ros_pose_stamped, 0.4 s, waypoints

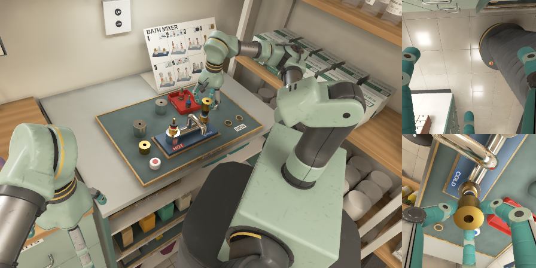R 365 -418 170, 0 -1 -100, 87 -49 0, 36, tips 0 -26 146, 22 13 146, -23 13 146. L 379 247 270, 0 0 -100, 0 -100 0, 142, tips 0 82 147, 71 -41 147, -71 -41 147. Base. Camera 115 401 818, 21 -69 -69, -90 -42 14
right_pose: {position: {x: 0.3648, y: -0.4176, z: 0.1699}, orientation: {x: 0.864, y: 0.503, z: -0.004, w: 0.002}}
right_gripper: {position: 0.0360}
right_thumb: {thumb_x: 0.0000, thumb_y: -0.0262, thumb_z: 0.1457}
right_index: {index_x: 0.0221, index_y: 0.0127, index_z: 0.1459}
right_middle: {middle_x: -0.0226, middle_y: 0.0133, middle_z: 0.1459}
left_pose: {position: {x: 0.3793, y: 0.2471, z: 0.2704}, orientation: {x: 1.000, y: 0.000, z: -0.001, w: 0.000}}
left_gripper: {position: 0.1421}
left_thumb: {thumb_x: 0.0000, thumb_y: 0.0820, thumb_z: 0.1466}
left_index: {index_x: 0.0711, index_y: -0.0411, index_z: 0.1465}
left_middle: {middle_x: -0.0711, middle_y: -0.0410, middle_z: 0.1465}
base: {forward: 0.0000, left: 0.0000, turn_left: 0.000}

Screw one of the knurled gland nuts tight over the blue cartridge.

right_pose: {position: {x: 0.3646, y: -0.4167, z: 0.1577}, orientation: {x: 0.861, y: 0.509, z: -0.001, w: 0.000}}
right_gripper: {position: 0.0210}
right_thumb: {thumb_x: 0.0000, thumb_y: -0.0115, thumb_z: 0.1395}
right_index: {index_x: 0.0025, index_y: 0.0015, index_z: 0.1359}
right_middle: {middle_x: -0.0030, middle_y: 0.0020, middle_z: 0.1360}
left_pose: {position: {x: 0.3790, y: 0.2467, z: 0.2707}, orientation: {x: 1.000, y: 0.000, z: 0.000, w: 0.000}}
base: {forward: -0.0001, left: -0.0001, turn_left: 0.000}
